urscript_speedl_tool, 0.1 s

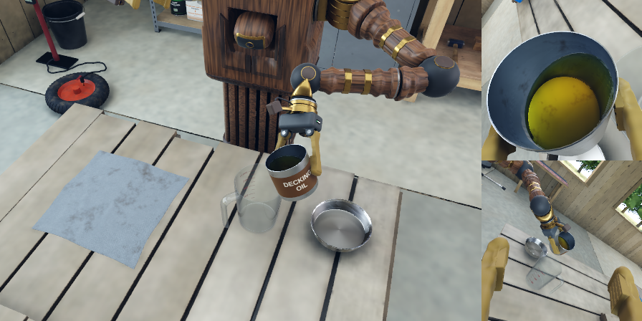R -211 441 926, 83 16 -53, -44 -39 -81, 100. L 116 659 594, -16 52 -84, -78 45 43, 91. Camera 1624, 0 73 68, 100 0 0

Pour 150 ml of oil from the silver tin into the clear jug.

speedl(in_tool([0.000, 0.000, 0.000, 0.00, 0.00, 0.00]), a=5) # right
rq_move(0) # right
speedl(in_tool([0.000, 0.000, 0.000, 0.00, 0.00, 0.00]), a=5) # left
rq_move(76) # left
